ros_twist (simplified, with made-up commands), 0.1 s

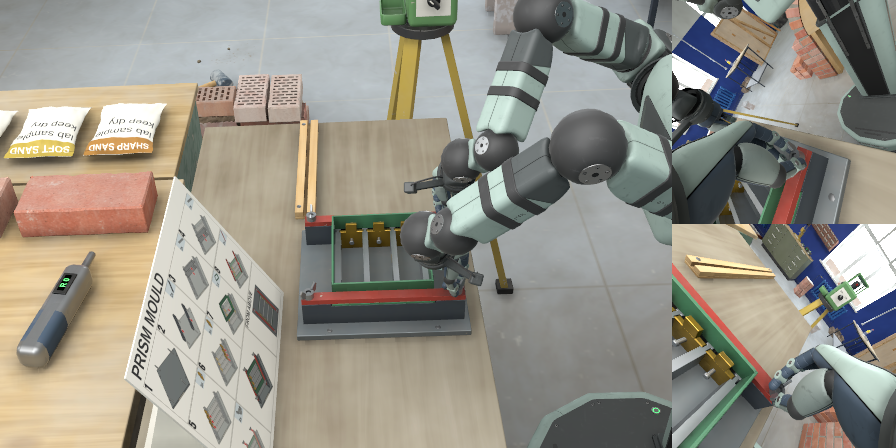R 453 -100 79, 2 -1 -100, 5 -100 1, 3, tips 3 28 103, 18 37 102, 9 51 107, -9 36 47. L 454 104 79, 2 -1 -100, 46 89 0, 1, tips 22 -31 104, 20 -54 107, 4 -34 99, -8 -36 47. Base. Camera 580 1164 1065, 4 -78 -63, -100 -1 -5

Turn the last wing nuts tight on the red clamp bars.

right_twist: {linear: {x: -0.001, y: -0.005, z: -0.001}, angular: {x: -0.06, y: 0.00, z: 1.23}}
right_gripper: {position: 0.000}
right_thumb: {thumb_x: 0.000, thumb_y: 0.000, thumb_z: 0.000}
right_index: {index_x: 0.000, index_y: 0.000, index_z: 0.000}
right_middle: {middle_x: 0.000, middle_y: 0.000, middle_z: 0.000}
right_ring: {ring_x: 0.000, ring_y: 0.000, ring_z: 0.000}
left_twist: {linear: {x: 0.004, y: 0.002, z: 0.000}, angular: {x: -0.06, y: 0.02, z: 1.32}}
left_gripper: {position: 0.000}
left_thumb: {thumb_x: 0.000, thumb_y: 0.000, thumb_z: 0.000}
left_index: {index_x: 0.000, index_y: 0.000, index_z: 0.000}
left_middle: {middle_x: 0.000, middle_y: 0.000, middle_z: 0.000}
left_ring: {ring_x: 0.000, ring_y: 0.000, ring_z: 0.000}
cmd_vel: {linear: {x: 0.000, y: 0.000}, angular: {z: 0.00}}
